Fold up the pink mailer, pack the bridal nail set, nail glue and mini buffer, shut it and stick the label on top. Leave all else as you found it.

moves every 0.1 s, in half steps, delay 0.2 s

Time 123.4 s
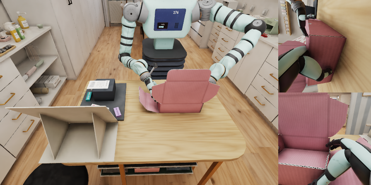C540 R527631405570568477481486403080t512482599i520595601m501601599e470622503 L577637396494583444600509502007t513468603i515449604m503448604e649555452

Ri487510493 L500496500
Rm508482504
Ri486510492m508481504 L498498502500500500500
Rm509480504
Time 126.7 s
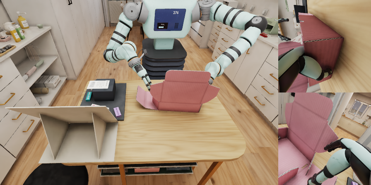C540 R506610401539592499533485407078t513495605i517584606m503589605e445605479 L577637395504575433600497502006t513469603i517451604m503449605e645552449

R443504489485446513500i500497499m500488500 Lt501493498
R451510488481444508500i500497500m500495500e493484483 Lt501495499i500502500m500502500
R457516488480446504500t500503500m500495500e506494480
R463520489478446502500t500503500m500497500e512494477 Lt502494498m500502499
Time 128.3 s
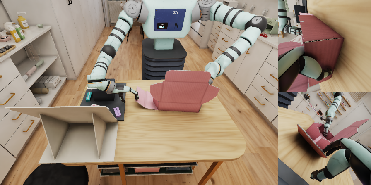C540 R486629393535594501594465504057t513504605i518574606m503575605e450594460 L577637396504574433600497502006t513469604i518451605m503450605e645552449

R531496539499512492500
R540492544499514488500
R545490538499512486500
R548486524499506484500
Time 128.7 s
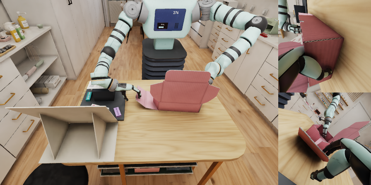C540 R492629398539592498592461497058t513504605i518574606m503575605e448601469 L577637396504574433600497502006t513469604i518451605m503450605e645552449

R551480508499502484500
R550478500501500488500e529514492
R548480498501500492500
R546492498499500488500
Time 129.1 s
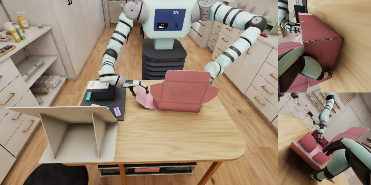C540 R503625401548588496587452494058t513504605i518574606m503575605e452605473 L577637395504574433600497502006t513469604i518451605m503450605e645552449

R544506500498500480500t500498500i500499500m500499500
R542512500498500476500t500504500i500497500m500498500
R540508499498500480500t501516500i500491500m500495500
R540504499499500488500t501513501i500495500m500497500 Lt503491497i500503499m500502498
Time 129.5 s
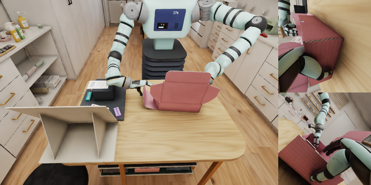C540 R513625400559580496580440495062t512499605i518574606m503574605e459609472 L577637395504574433600497502006t513469604i517451605m503450605e645552449

R542502500t501511501 Li500502499
R540498499496502504500t501510500i500498500m500497500 Li500501499m500501499
R532494501491506511500t500508499i500496500m500496500 Lt503489497
R526498502488510521500t500508498i500494499m500495499
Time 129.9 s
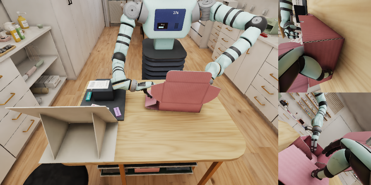C540 R522626400562578494578438495046t513510605i518568606m503571605e464610472 L577637395504574433600497502006t513470604i518452604m503451604e646552449

R524504504485512531500t500508498i500493499m500494499
R520510504481512536500t499496500i500502500m500499500
R516516503479512536500t499497501i500501501m500499501
R510518503477510534500m500499500e513510515
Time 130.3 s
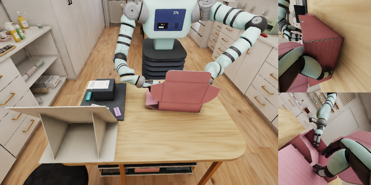C540 R527627400542589480590456494032t513519603i517562605m503565605e465612474 L577637395504574433600497502006t514469604i518451604m503450604e646552449

R502518502477508534500t500500501i500498500m500499500e515512517
R496518504477508528500t500501500e508512519
R492520503478506522500t501511498i500492498m500496499e504512522
R490516501481504516500t502520495i500486497m500493499e504510518
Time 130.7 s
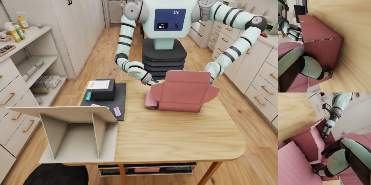C540 R527632399517591462597479493034t512517605i517563605m503564605e467615479 L577637395504574433600497502006t514469604i518451604m503450604e645552449

R488512501485502513500t503526491i500482495m500490497e503508516
R494508501489500509500t503524491i500483495m500490498
R500506502492500505500t503520490i499485494m500489497
R500506502492502503500t501510496i499489496m500494499
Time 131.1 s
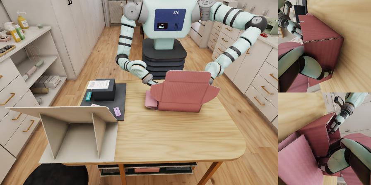C540 R525635399507587451599488493001t514538599i518549602m503555603e468617482 L577637395504574433600497502006t514469604i518451604m503450604e645552449

R494508501492502501500i499488496m500496500
R492510501492500501500t502512494i500485494m501497499
R494510499494500501500t503515492i500483492m501495498
hold
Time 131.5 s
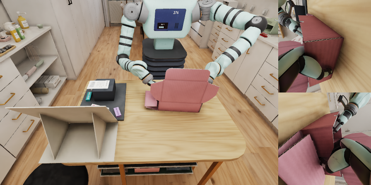C540 R524636399505584446599489493000t513539599i517549603m503550603e468618485 L577637396504574433600497502006t514468604i518450604m503450604e645552449

Rt503517491i500481492m500493498
hold
Rt503518491i500481492
R496506498
hold
Rt503516492i499483492m500494498
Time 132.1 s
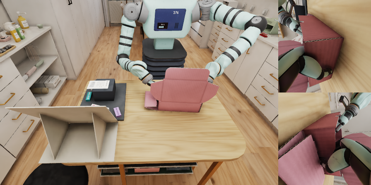C540 R524636399505583444599489494000t513539600i518548604m504549603e468618486 L577637396504574433600497502006t514468604i518450604m503450604e645552449

Rt501507497i499493497m500498499
Rt500499500i501500500m500500499
Rt501499500i503501500m500501500
Rt501497500i501501500m500501500
Ri500501500m500502500
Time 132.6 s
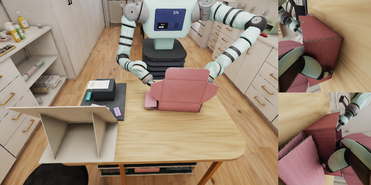C540 R524637399505583444599490494000t513539600i517550604m503551603e468618486 L577637396504574433600497502006t514468604i518450604m503450604e645552449

Rt500495501i500502500m500503500
Rt500495501i500502500m500503500
Rt500494501m500501500
Rm500499500
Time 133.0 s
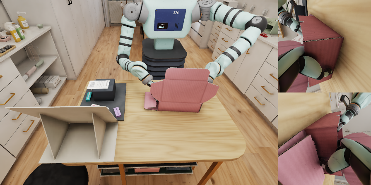C540 R524637399505583445599490493002t513538599i518552604m503553603e468618486 L577637396504574433600497502006t514468604i518450604m503450604e645552449

R498496502t500494502i500499500
R498480502506500499500t500483504i500505500m500505501
R498458502516500497500t500478505i500506501m500506501
R498434502530496497500t501475505i500506501m500506502
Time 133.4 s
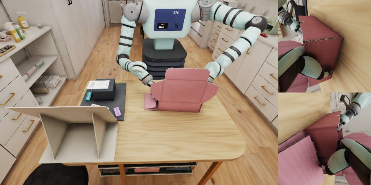C540 R524637399505584445599490493005t513535600i518553604m503553603e468618485 L577637396504574433600497502006t514468604i518450604m503450604e645552449

R494416505544494498500t501480503i500502501m500502501
R473416506546496498500i500506501m500506501e465440419
R449426504544496500500t500499500i500507500m500506500e456436434
R432438502542496500500t499504500i500506500m500506500
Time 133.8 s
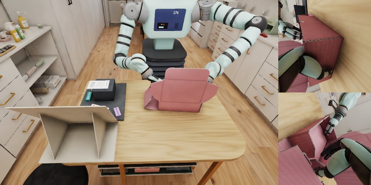C540 R523622400507595468599490493036t513510605i518559605m503559605e461608470 L577637396504575433600497502006t514468604i518450604m503449604e645552449

R420446501538496501500
R442464501524498500500
R478484502
R496494502504500500500
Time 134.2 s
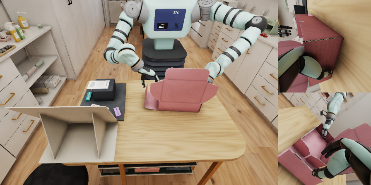C540 R508610402507600496599492493041t513512605i518565605m503565605e450595462 L577637396504574433600497502006t514468604i518450604m503449604e645552449

hold
hold
hold
hold
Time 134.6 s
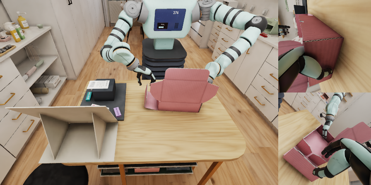C540 R507610402507600499599493493040t513513605i518565605m503566605e450594461 L577637396504574433600497502006t514468604i518450604m503449604e645552449

hold
R500496504
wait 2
R502518502499498506500t500503500i500498500m500498500
R504538502499498512500t500505499m500499500
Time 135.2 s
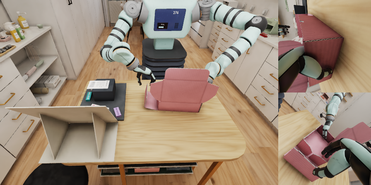C540 R506610402507600499599493493040t513513605i518565605m503566605e449594461 L577637396504574433600497502006t514468604i518450604m503449604e645552449

R504544502501500512500t501512498i500493499m500497499
R504542502501500512500t500503500i500498500m500499500e518516504
R504542502501500512500t500499500m500498500e520518504
R502540502501500512500t500499501i500499501
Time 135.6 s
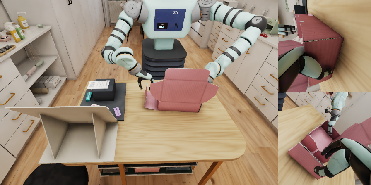C540 R507619402498600500600502493029t513521604i518561605m503563605e452597462 L577637396504575433600497502006t514468604i518450604m503449604e645552449

R502522502t500503500i500495500m500496500
R502504502i500494500m500496500
Rt500505500i500493499m500496500
Rt500504500i500494500m500496500
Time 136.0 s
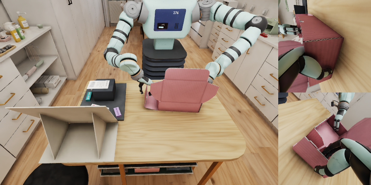C540 R507625402493600500600507494026t513521604i518558606m503560605e454599462 L577637396504575433600497502006t514468604i518450604m503449604e645552449

R500498502t500504500i500495500m500496500
Rt500504500i500495500m500496500
Rt500504500i500494500m500496500
Rt500504500i500495500m500496500
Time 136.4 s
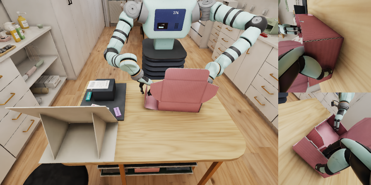C540 R507625402493600500600507494016t513525605i518551605m503556605e454599462 L577637396504574433600497502006t514468604i518450604m503449604e645552449

Rt500504500i500495500m500496500
Rt500504500i500494500m500495500
Rt499504500i500495500m500495500
Rt499505500m500495500
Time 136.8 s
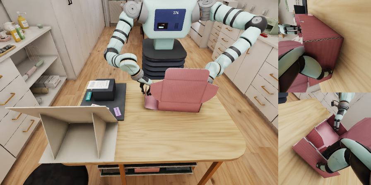C540 R507625402493600500600507494006t513530605i518546606m504551605e454599462 L577637396504574433600497502006t514468604i518450604m503449604e645552449

Rt500502500m500495500
Rt500500499m500495500
Rm500495500
Rt501515495i499488496m500497498
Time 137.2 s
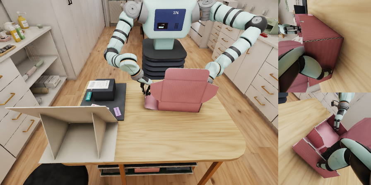C540 R507625402493600500600507493001t513531605i518544606m503545605e454599462 L577637396504574433600497502006t514468604i518450604m503449604e645552449

Rt503529488i498481491m500495496
R502494502500500502500t505537479i496476486m501492493
R510478501499500506500t505535480i496476486m501491494
R522462500499500510500i496475485
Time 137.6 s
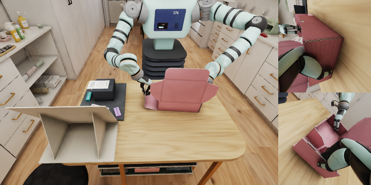C540 R507625402493600500600507493000t513533604i518543606m504544604e454599462 L577637396504575433600497502006t514468604i518450604m503449604e645552449

R534456501501500514500i496474485
R544456500501500516500
R554462499500500520500
R562472497502500524500
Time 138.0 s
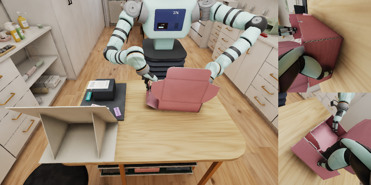C540 R514617402482598501598518493000t513534604i518543606m506544604e456592455 L577637396504574433600497502006t514468604i518450604m503450604e646552449

R566484498503500530500e569462450
R558494499501500530500
R518498502499500506500
R472500504500498482500
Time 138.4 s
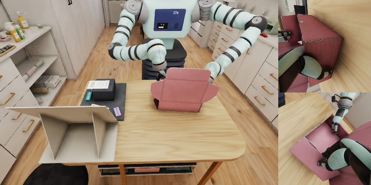C540 R526613401460592502592540493000t513534604i518543606m506544604e469583444 L577637396504574433600497502006t514468604i518450604m503449604e645552449

R449500506498498472500
R445502505497500470500
R451506504498500472500
R459510504498500474500
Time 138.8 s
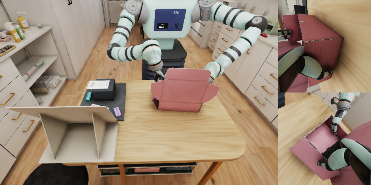C540 R519614401477597501597523493000t513534604i518543606m506544604e460589451 L577637396504574433600497502006t514468604i518450604m503450604e646552449

R463512505498500476500
R465512505498500478500t504526487i497480490m499492496e487530535
R476512504499500488500t501509497i499493497m499497499
R488504503500500496500t500499500i500501500m500501500
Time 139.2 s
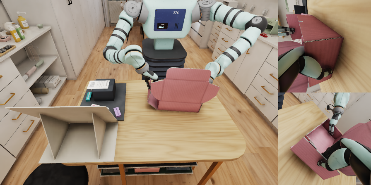C540 R510618402497600499600503493000t513534604i518543606m506544604e454596460 L577637396504574433600497502006t514468604i518450604m503449604e646552449

R496476502t500499500i500501500m500501500
R498452502t500501500i500499500
R480456502499500494500t500500499i500499500
R454472502499500484500t500497499i500503499m501503499
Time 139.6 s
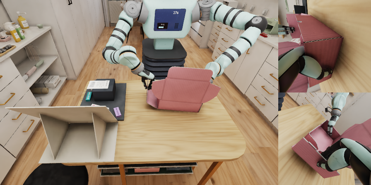C540 R509613402498600499600502493001t513532605i519545606m506546605e452594459 L577637396503574433600497502006t514468604i518450604m503449604e646552449

R428492502500498474500t500490499i499513498m500511499
R413512503499498468500t500496500i499507499m499506500e476524546
R423536503499500470500t500494501i499508500m498508501
R444556503498500474500t500492500i500507500m498509501
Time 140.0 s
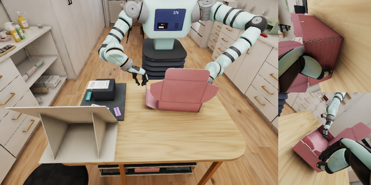C540 R495611402517599498598483494014t513526604i518553605m506553604e445596467 L577637396504574433600497502006t514468604i518450604m503449604e645552449

R466574501498500480500t500487500i500512500m499514501
R480582502499500486500t500483500i500516500m499517500
R492552503501500492500t500484500i500516500m499516500
R500514502m500509500
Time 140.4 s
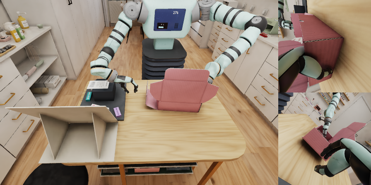C540 R486629402534594498594466494042t513512604i518567606m504569605e447603473 L577637396504574433600497502006t514468604i518450604m503449604e645552449

Rm500504500
hold
hold
hold
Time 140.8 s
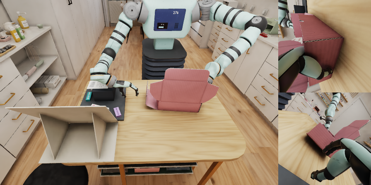C540 R486629402534594498594466494058t513504604i518575605m504575605e448603474 L577637396504574433600497502006t514468604i518450604m503449604e645552449

hold
R502494500 Lt502491496m501504499
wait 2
R500498502
hold
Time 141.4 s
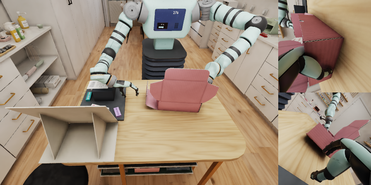C540 R486629402534594498594466494058t513504604i518575605m504575605e448603473 L577637396504574433600497502006t514468603i518450604m504449605e645552449

R516500501498500496500
R546504500499502488500
R564498500500502482500
R564488500498500480500
R560480499497500484500e539516495
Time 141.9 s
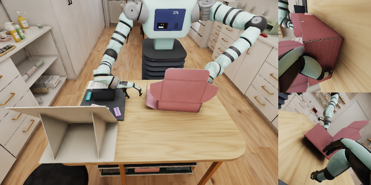C540 R495630402542591497591458493058t513504604i518575605m504575605e452606473 L577637396504574433600497502006t514468603i518450604m504450605e645552449

R554474499499500490500
R550478498499500492500
R548490498499500488500
R542500500499500484500t500501500i500499500m500499500
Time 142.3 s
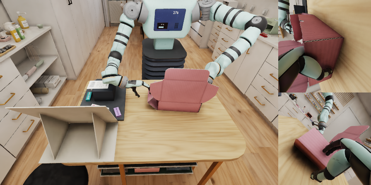C540 R509625401551586496586449494058t513504604i518574605m504575605e459609473 L577637396504574433600497502006t514468603i518450604m504449605e645552449

R538504499498500482500
R538504499497500484500t500503500
R538500499499500490500t500508500i500496500m500498500
R534496501498502498500t501518499i500489500m500495500
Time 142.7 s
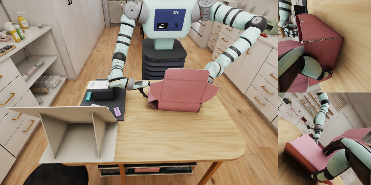C540 R517626400561579495579439495056t513505604i518574605m504574605e466611472 L577637396504574433600497502006t514468603i518450604m504449605e645552449

R532494501493506507500t502531495i499481498m500490499
R530496503488510517500t503535490i499478496m500488498
R528500504486510527500t502522494i499488498m500493499
R524506504483510535500t501503499i500499500m500501500e517510514
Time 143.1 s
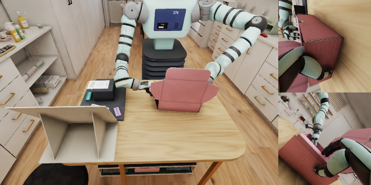C540 R524626400556582489582443494023t513527602i517559604m504565604e470613474 L577637396504574433600497502006t514468603i518450604m504450605e646552449

R522514504481512536500t500489502i501508501m500507501
R518518502477512536500t500494502i501505501m500503501 Li500501500m500502499
R508520503475508536500t500497501i501504501m500502501 Lm500501499
R500522504477506530500t500498501i500502500m500496500e498508518
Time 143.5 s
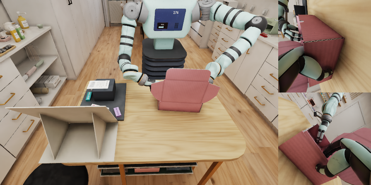C540 R527629400531591472594466493032t513520603i518562605m504567605e473615478 L577637396504574433600497502006t514470604i518452604m504451604e646552449

R494520503478506524500m500495501 Lt503488496
R488518503480504518500m500490500 Lt503489496m500502499
R488512501485502513500t501505500i500496500m499500500 Lt502491497
R492510501487502509500t501515497i500490499m500499499 Lt502491497m500503499
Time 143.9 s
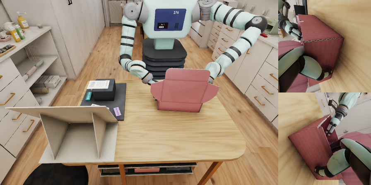C540 R526634399511589456599484493033t512518604i518565605m504563606e473618482 L577637396504574433600497502006t514468603i518450605m504450604e645552449

R498508500489502507500t502526492i500482496m500495497e495504508 Li500503499m500504499
R498508500492502505500t503530487i499477494m500491497e488500505
R492510501492502503500i499479494e483500507
R492510501494500501500t504526488i499478493m500492498e487500509
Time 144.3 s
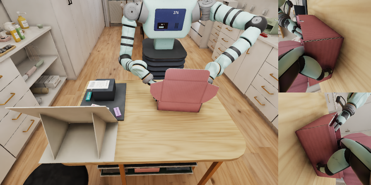C540 R525635399506585448599489493017t513529602i518559604m503559604e471618485 L577637396504574433600497502006t514468603i518450605m504450605e645552449

R496508502494500499500i500479493m501492498e495502508
Ri500479492m501491497
Rt506522490
Rm500493498
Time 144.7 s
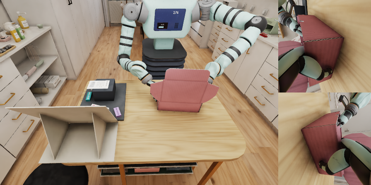C540 R524636399505583445599489493008t511534601i518554604m504555603e470619487 L577637396504574433600497502006t514468603i518450604m504450605e645552449

hold
hold
hold
R500510502492500501500t506516493i499485495m500495498
R500512502484500501500t506511496i499488497m500496499
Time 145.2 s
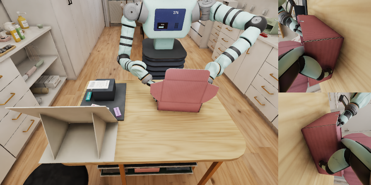C540 R524636399505583445599489493007t511534601i518554604m504555604e470619487 L577637396504574433600497502006t514468603i518450604m504450605e645552449

R502514502482500500500t503509497i499491498m500499500
R500518504482500502500t502507498i499493498
R498520504482500502500t502507498i499495498m500501500 Lt502492498i499502500m500503499
R498524502482500502500t502506498i499496499 Lt502493498i499501500
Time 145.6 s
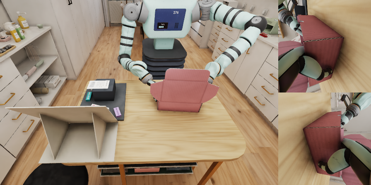C540 R524636399503577436599489492009t512532602i518552604m504554604e471620491 L577637396504574433600497502006t514468603i518450604m504450605e645552449

R496524502486498505500t502505498i500498499 Lt502492497i500502499
R498520502489496509500m500501500 Lt502491497i500503499m500504498
R500512502495496516500t502507498i500498499m500499500e492498495 Li500504499
R500504502498496522500i500498500e484492481
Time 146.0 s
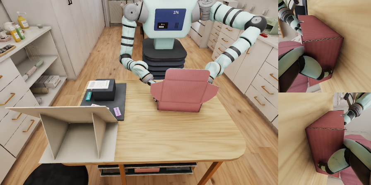C540 R524637399498575434599495491009t511531602i518550603m504555604e472621492 L577637396504574433600497502006t514468604i518450605m504450605e645552449

R498500500497496516500t502506499 Li500503499
hold
Ri500496499m500499500
Ri500495499
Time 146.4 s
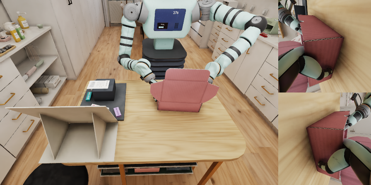C540 R524636399492575434600504493007t512533603i518551604m504554604e470620489 L577637396504575433600497502006t514468604i518450605m504450604e645552449

Rt501507498i500494498m500498500 L498498500t502489496i500504499
R492502497498496500500t501509497i499493498 L492498501500502500500t502486494i499506498m500505498
R485502493498494500500t501510497i499493498m500498500 L486498503500504500500t502485494
R481504492498492500500t501511496i499492497 L484498505498506500500t502490496i500503499m500503499
